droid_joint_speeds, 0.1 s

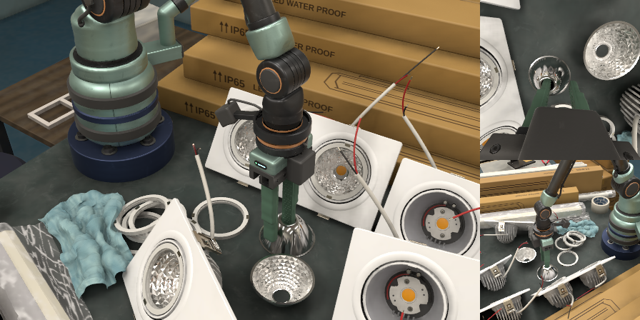R joints -21 22 128 28 0, 316 120 41, 3 1 -100, 36 -93 0, 30. Camera 762 -181 581, -69 37 -62, 47 88 0

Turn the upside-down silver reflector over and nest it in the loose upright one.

[0.00, 0.06, -0.01, -0.05, 0.00, 0.63]
